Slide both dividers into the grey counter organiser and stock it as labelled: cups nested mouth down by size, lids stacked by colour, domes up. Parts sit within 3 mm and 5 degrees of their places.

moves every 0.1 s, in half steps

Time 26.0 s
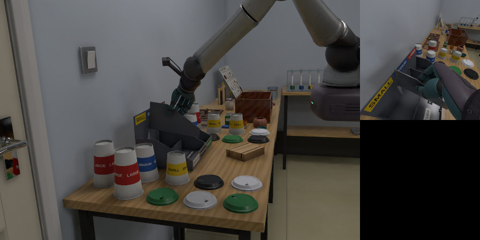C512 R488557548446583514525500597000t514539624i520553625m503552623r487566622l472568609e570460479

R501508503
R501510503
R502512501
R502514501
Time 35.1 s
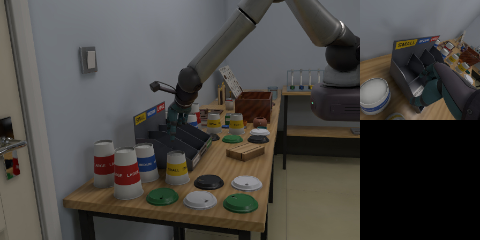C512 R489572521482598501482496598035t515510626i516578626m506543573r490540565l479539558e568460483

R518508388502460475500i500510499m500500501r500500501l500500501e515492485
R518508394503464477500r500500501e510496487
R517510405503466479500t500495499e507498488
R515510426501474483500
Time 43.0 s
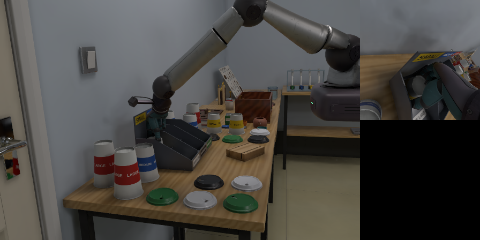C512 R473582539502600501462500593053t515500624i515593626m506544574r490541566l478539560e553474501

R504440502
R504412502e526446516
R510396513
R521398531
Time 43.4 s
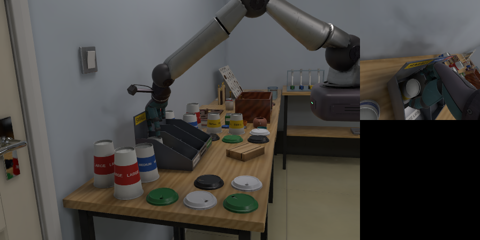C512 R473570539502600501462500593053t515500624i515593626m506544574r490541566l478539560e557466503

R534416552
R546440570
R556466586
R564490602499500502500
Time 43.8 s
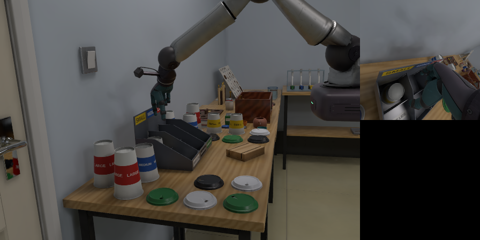C512 R479559549502600501462500593053t515500624i515593626m506544574r490541566l478539560e563456507

R573506613
R577514619
R578516621
R578518621
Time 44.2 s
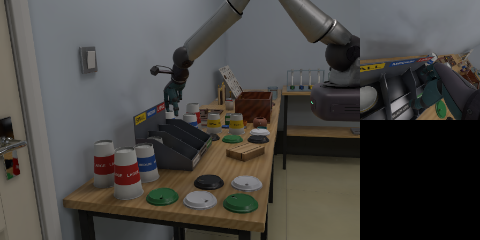C512 R491560568501600501462500593053t515500624i515593626m506544574r490541566l478539560e566452514

R578520621
R580520622
R580520622e510496572
R580518622
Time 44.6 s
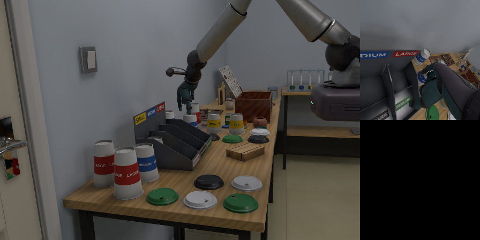C512 R504564587501600501462500593053t515500624i515593626m506544574r490541566l478539560e568451524

R578518621
R578518621499500502500
R578520621
R578520621
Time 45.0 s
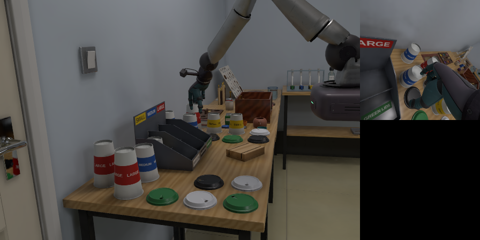C512 R516567607501600500462500593053t515500624i515593626m506544574r490541566l478539560e570451537

R578522621
R578524621
R576526616
R570526609
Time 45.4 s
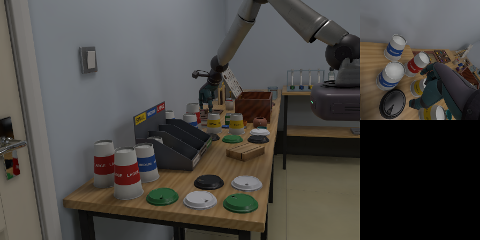C512 R529571627501600500462500593053t515500624i515593626m506544574r490541566l478539560e576454553

R560522592
R547518568
R531514544
R516510524
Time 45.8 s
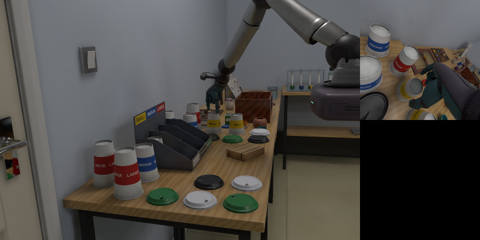C512 R537575639501600500462500593053t515500624i515593626m506544574r490541566l478539560e582457565

R509508510
R505504504
hold
hold
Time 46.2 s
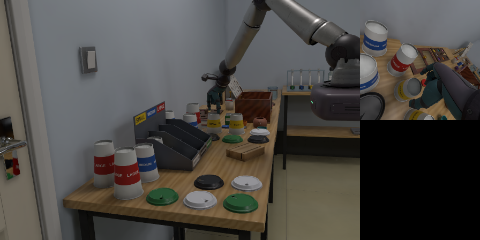C512 R538576641500600500462500593053t515500624i515593626m506544574r490541566l478539560e582458566

hold
hold
hold
R501498498
R500498496
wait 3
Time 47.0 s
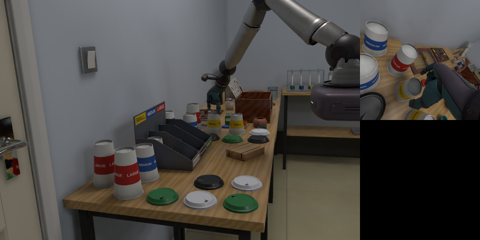C512 R538576641500600500462500593053t515500624i515593626m506544574r490541566l478539560e582458566

hold
R501512498499498502500t500512500i500489500
R498526495
R498534495i500490500
R500532496i500497500m500500499l501500499
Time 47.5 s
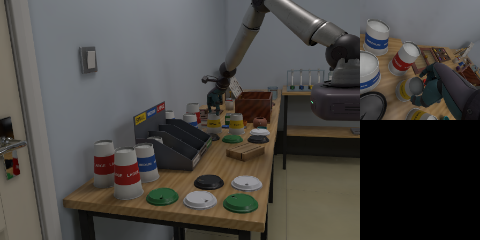C512 R537579640500600500461500592037t515511625i515583626m506544574r490541566l478539560e580460566

R501524498i500498500m500500501l501500500
R503516499t500502500i500497500m500500499
Rt500505500i500494500m500500497r500500497l500500498
hold
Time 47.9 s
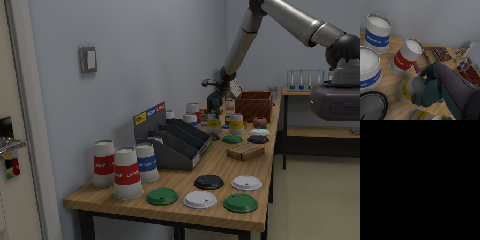C512 R537582640500600500461500592035t515512625i515581626m506544573r490541565l479539559e578463567

Rt500506499i500494499m500500497l500500497
Rm500500497r500500497l500500498
Rt500504500i500496500l500501498
R501500498t500503500i500498500
Rt500502500r499500500l500501500
R501496498t500501500m500500502r499500501l500500501
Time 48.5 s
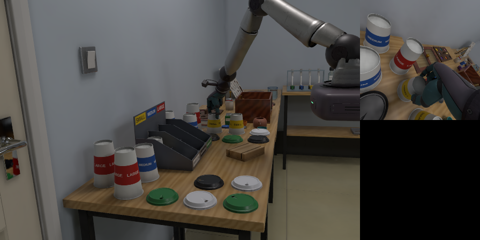C512 R537583640500600500461500592034t515513624i515580625m506544569r490541561l478540555e578463567

R501482498i501499500r500500502l500500502
R499460493m500500502r500500502
R491428481m500500502r500500502
R483402469t500501500i500499500l501499501e543434471
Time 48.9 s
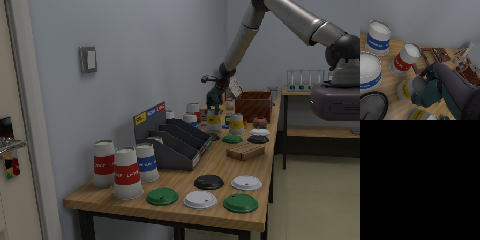C512 R536576639500600500462500592034t515512624i515580626m506543571r490541563l478540557e580459565

R475382456e550424461
R473376451m500500501r500500501e553424458
R470386448
R467404442l500500501
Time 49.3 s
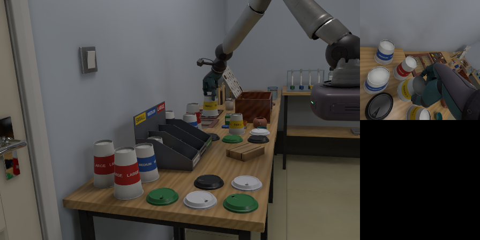C512 R532557631500600500462500592034t515512624i515580626m506543573r490541564l479539558e588447558

R458436427
R448462410
R439484395
R432492385
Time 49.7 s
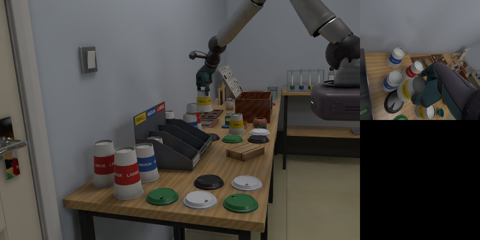C512 R523551617500600500461500592034t515512624i515580626m506543573r490541565l479539559e587442548

R430496380t501501500e464496428
R429498377e465500430
R429498377e468504434
R428498379t500501500e469506436
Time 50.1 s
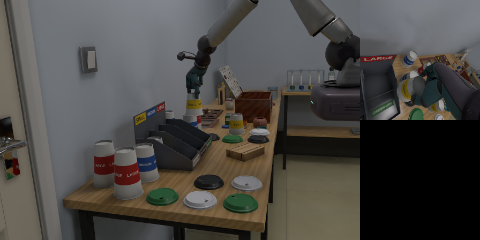C512 R511550597500600500461500592034t516512624i515580626m506543573r490541565l479539559e581441536

R427498377e470510439
R427498377e470512443
R427498377e469516445
R428496379e470518448
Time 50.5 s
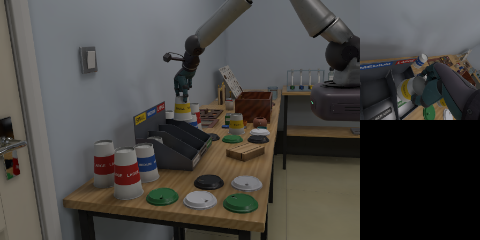C512 R498550577500600500461500592035t516512624i515580626m506543573r490541565l479539559e576443527

R428498379e468522449
R429498377e467526451
R429498377e466530452
R430500380e465534454
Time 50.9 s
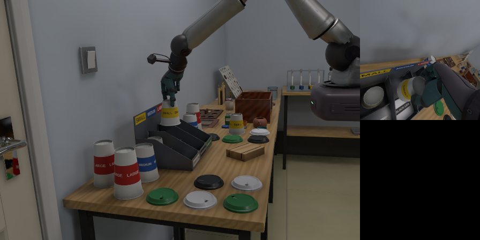C512 R486550558500600500461500592035t516512624i515580626m506543573r490541565l479539559e571447518

R435504389e464538458
R441512400e462542462
R456514422
R469512445
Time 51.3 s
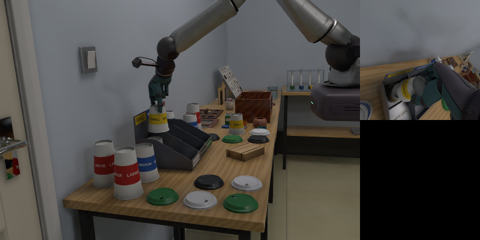C512 R476552542500600500461500592035t516512624i515580626m506543573r490541565l479539559e566453512

R482508466
R491504481
R495502491
hold
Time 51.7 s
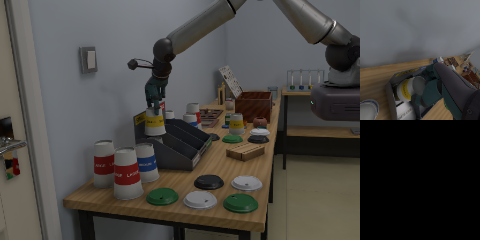C512 R474553538500600500461500592035t516512624i515580626m506543573r490541565l479539559e564455510

hold
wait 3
Rt499501500
R505498504
hold
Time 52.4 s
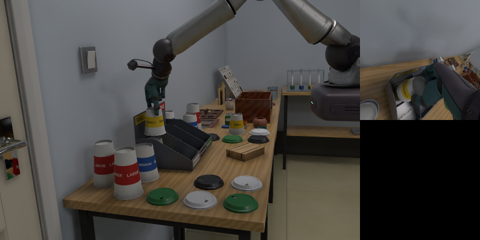C512 R474553538500600500461500592035t515512624i515580626m506543573r490541565l479539559e564455510

Rt500501500
hold
hold
R497512503501502498500
R493530506
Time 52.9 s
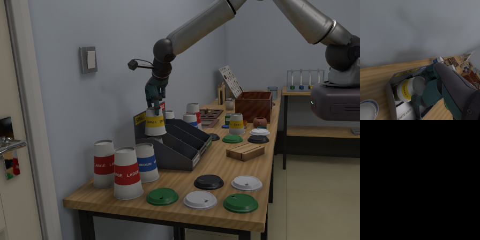C512 R474553539500600500462500592035t515512624i515580626m506543573r490541565l479539559e563455510

R493558506
R496578505
R502590501
R503592499502500501500
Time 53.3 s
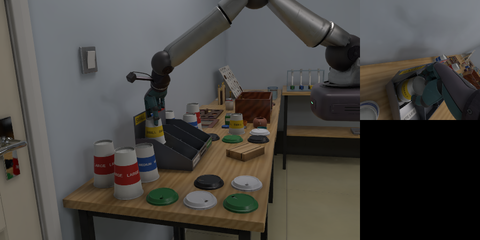C512 R473564539501600500462500593035t515512624i515580626m506543573r490541565l479539559e559462509

R503578499
R504562502t501501500
R501544503500500500500
R504530502
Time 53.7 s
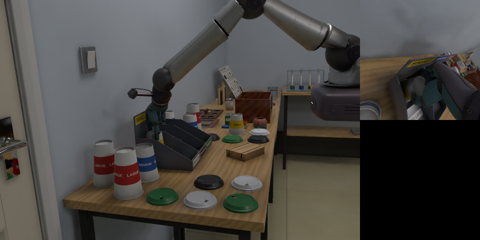C512 R473576539501600501462499593035t515512624i515580626m506543573r490541565l479539559e555469507

R502520501
R502512501
R502506501
hold
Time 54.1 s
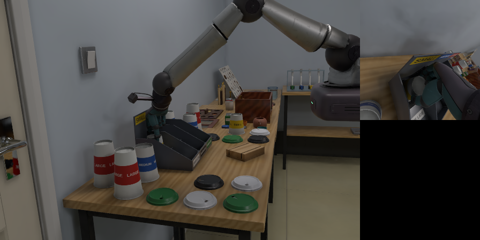C512 R473579539501600501462500593035t516512624i515580626m506543573r490541565l479539559e554471507

Rt500503500i500498500
Rt500504500m500500499r500500499l500500499
hold
Rt500503500
Rt500502500
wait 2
Rt500501500i500499500
Rt500501500i500500501
Rt500498500i500502500
Rt500495500i500504500
Rt500489500i500511499m500500501r500500501
Rt500489500i500511500m500500502l500500501
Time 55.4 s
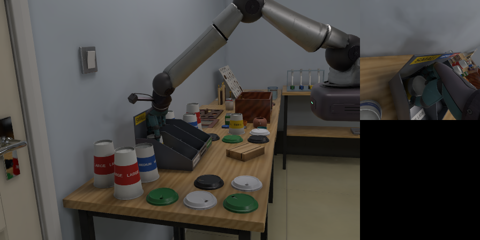C512 R473579539501600501462500593043t515507625i515586626m506543572r490540564l478539558e554471507

Rt500493500i500507500r500500502
Ri500502500l501500501
Rm500500501l501500501
hold
R502488501
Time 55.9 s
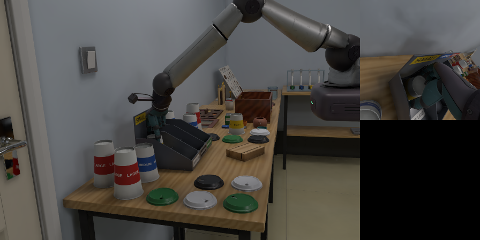C512 R473579539501600501462500593053t515500625i515593626m506543574r490540566l479539559e554471507

R504470502
R508446506e516466514
R516428514
R528426530
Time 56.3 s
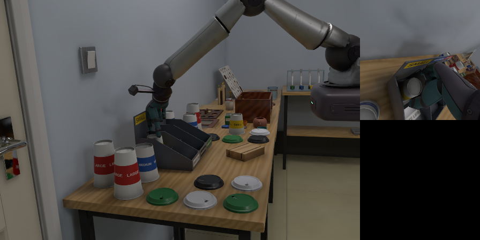C512 R474571540501600501462499593053t515500625i515593626m506543574r490540566l479539559e556466508

R546442549
R566464568
R583486584
R595500596
